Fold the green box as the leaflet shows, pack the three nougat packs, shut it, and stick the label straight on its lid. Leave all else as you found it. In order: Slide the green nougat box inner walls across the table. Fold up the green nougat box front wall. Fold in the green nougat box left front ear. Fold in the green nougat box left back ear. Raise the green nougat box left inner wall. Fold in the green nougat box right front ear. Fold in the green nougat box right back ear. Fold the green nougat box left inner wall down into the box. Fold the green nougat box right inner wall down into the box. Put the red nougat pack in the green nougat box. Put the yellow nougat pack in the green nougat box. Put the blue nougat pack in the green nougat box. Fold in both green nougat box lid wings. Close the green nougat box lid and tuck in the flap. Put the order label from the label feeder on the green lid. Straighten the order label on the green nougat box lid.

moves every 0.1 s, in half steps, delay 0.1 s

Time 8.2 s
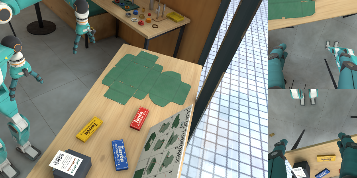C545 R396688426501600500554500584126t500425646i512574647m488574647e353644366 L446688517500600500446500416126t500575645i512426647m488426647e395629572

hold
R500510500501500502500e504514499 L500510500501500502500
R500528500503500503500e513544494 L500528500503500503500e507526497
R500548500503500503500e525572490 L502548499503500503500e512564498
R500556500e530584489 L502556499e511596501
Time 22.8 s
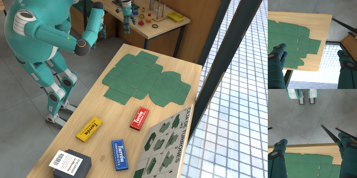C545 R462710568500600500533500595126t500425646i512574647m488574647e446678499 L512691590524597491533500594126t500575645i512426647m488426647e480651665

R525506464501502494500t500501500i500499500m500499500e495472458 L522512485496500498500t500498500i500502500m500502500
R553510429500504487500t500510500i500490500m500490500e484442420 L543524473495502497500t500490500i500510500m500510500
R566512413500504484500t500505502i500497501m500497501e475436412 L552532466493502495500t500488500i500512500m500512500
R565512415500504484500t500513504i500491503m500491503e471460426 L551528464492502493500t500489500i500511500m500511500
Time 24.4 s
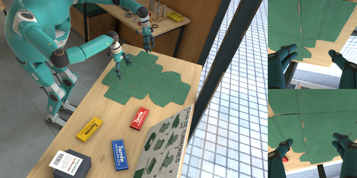C545 R509719506537593498541486590103t500440647i512560648m488560648e427671463 L550713564533590471539514591078t500549646i512454647m488454647e488668641

R563512416499504486500t500498499 L551530467492502493500
R563512416497504484500 L552530469492502496500
R564512417499504483500 L551528467492500496500
R559514424500504484500 L547526470492500493500
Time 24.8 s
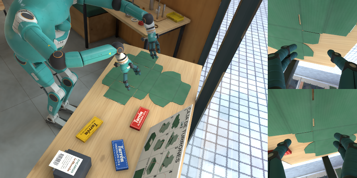C545 R523721487547588496542482589110t500436646i512563647m488563647e426673462 L561720557535587465541519589079t500548646i512452647m488452647e488672630

R535508454 L528516480
R512502486499502496500 L511506494
R501498502
hold
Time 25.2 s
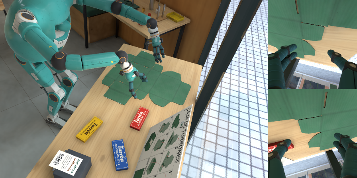C545 R531723476553585495542479588111t500436645i512563646m488563646e427675464 L567724552537585462542521588079t500549646i512452647m488452647e488674621

R498502501 L497502500
R493514503 L491512502
R487524506 L485524507
R482530507 L483530508e501512527
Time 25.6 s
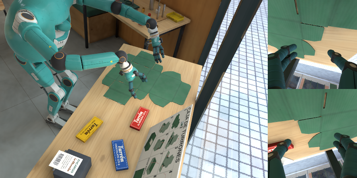C545 R530724477553585494542479588111t500436645i512563646m488563646e427676463 L567725552538585462542521588079t500549646i512452647m488452647e488674622

R482528507 L484528505
R490518503 L490516503
L496506501
hold
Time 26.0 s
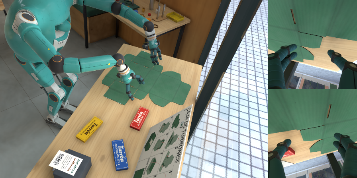C545 R527729478553585494542480588111t500436645i512563646m488563646e424679462 L563730554538585463542520588079t500549646i512452647m488452647e488677627

hold
hold
R498504501 L500504500
R498510501 L500508500
R498512501 L498512501
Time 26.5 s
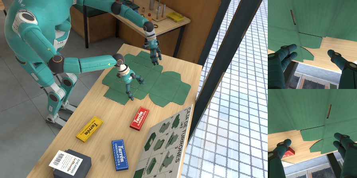C545 R527730478553585494542479588111t500436645i512563646m488563646e424679462 L563731554538585462542521588079t500549646i512452647m488452647e488677627

R500512500 L498512501
R500510500 L500510500
R500510500 L500510500
R500500500 L500500500
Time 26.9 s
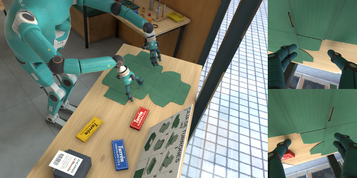C545 R527732478553585494542479588111t500436645i512563646m488563646e424680462 L563733554538585462542521588079t500549646i512452647m488452647e487678627

hold
hold
hold
hold
hold
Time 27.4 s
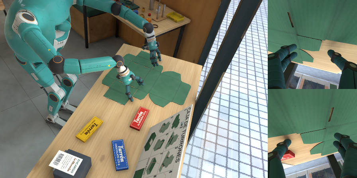C545 R527732478553585494542480588111t500435645i512563646m488563646e424680462 L563733554538585462542521588079t500549646i512452647m488452647e487678627

R493502503 L493502503
R485502507 L485506507
R481504508 L482510509
R479504509501498502500 L478510510
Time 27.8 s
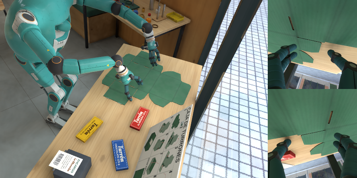C545 R525732479553585494542480588111t500435645i512563646m488563646e423680461 L561734555538585462542520588079t500549646i512452647m488452647e487679629

R469504512504496505500 L464506516502500506500
R457504517506494511500 L449502523504498512500
R451504519507494515500 L441498522504498515500
R451502519507494515500t500500501 L439500523504498515500t500501500
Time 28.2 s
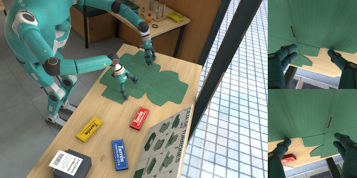C545 R518732482549587498540480589111t500436645i512563646m488563646e420680458 L552735559534587465540521589079t500549646i512452647m488452647e487680637

R452502520507492512500 L439502523506498513500
R451502519507492512500 L439500523506498513500
R451504519507492515500 L439498523504498515500e495488535
R451504519507492515500 L440500525504498515500
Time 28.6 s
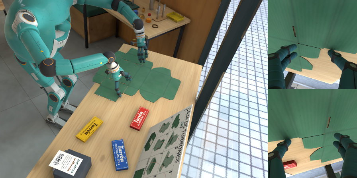C545 R507732486541591503537480591111t500435646i512563646m488563646e416679454 L539735564526591469537521591080t500549646i512452647m488452647e486679645

R451504522507492515500 L440502525506500513500
R451504519508494514500t500500499 L439502523506500513500
R451502519508494514500 L439500523506498513500
R454502519507492512500 L444500522504498512500
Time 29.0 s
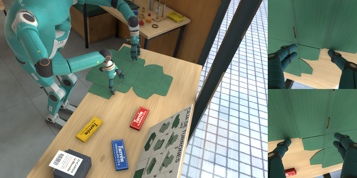C545 R497732491531594509533480592111t500435646i512563646m488563646e412678452 L525735570518594472533521592080t500549646i512452647m488452647e484677653

R472502513505496509500 L467500514502498509500
L488500504501500504500
R500502500501500502500t500501500
hold
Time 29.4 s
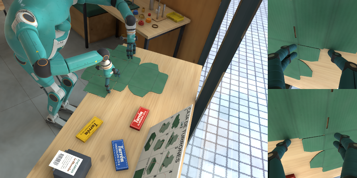C545 R492732493526596512532480592111t500435645i512563646m488563646e410678451 L519735573513596474532521593080t500549646i512452647m488452647e483677656

R500496503 L502496499t500496500i500503500m500503500
R494470515500500500500 L513478497497500500500t500490493i500511490m500511490
R485444530497500503500t500500501e509468498 L526462494492498499500t500489489
R467456552494500505500e517472505 L543466496483494498500t500491488i500513485m500513485
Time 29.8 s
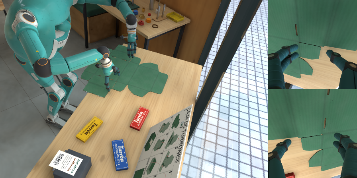C545 R491728495526596512532480593110t500436645i512563646m488563646e411677451 L521732572513595473532522592066t500543643i512460643m488460643e483676656

R448490573492500506500 L554484497475494497500t500495493i500504493m500504493
R440506582491500508500 L560496498470492498500t500498497i500504494m500504494
R440508584491500508500 L560500498469492497500e491516515
R440508584491500508500 L560500498469492497500t500500499
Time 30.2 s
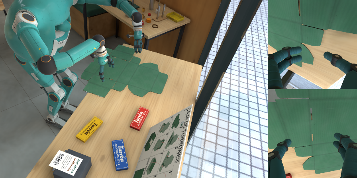C545 R480726510521598505533488594111t500436646i512563646m488563646e415674453 L532728570516588456527539588050t500536633i512468632m488468632e483677658

R438508586491500508500 L560500498468492495500t500498497
R438508583491502508500 L559500496468492495500t500497499i500501499m500501499
R440508582491502508500 L560502498469492497500t500496500i500503499m500503499
R446516574492500506500 L560502498469492497500t500499499i500499500m500499500
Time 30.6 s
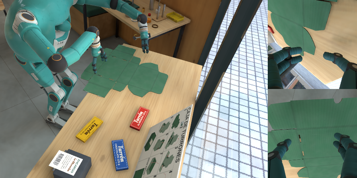C545 R466727528516599498534496594111t500436646i512563646m488563646e424677460 L545728569521575438524558578047t500533631i512469630m488469630e481682659

R456526561494500505500 L559502496469492497500t500499498i500499501m500499501
R475534536497500505500 L559500496469492497500t500500498
R490536513 L554500497469492497500
R498532501 L534504498480494498500
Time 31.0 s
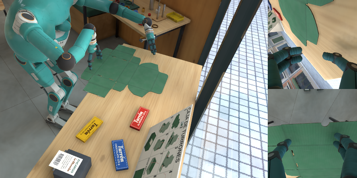C545 R458733539513599494534501594111t500436646i512563646m488563646e431681470 L558728567526558423521574563046t500532630i512469631m488469631e481690653

R502524499
R500520500
R500520500
R500514500 L500500500
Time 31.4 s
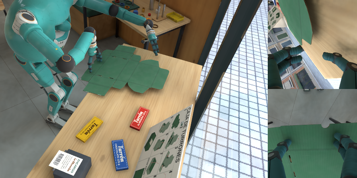C545 R458738539513599495534501594111t500436646i512563646m488563646e430684471 L561728567528554420521578559046t500532630i512469631m488469631e480693650

hold
hold
hold
L492494481
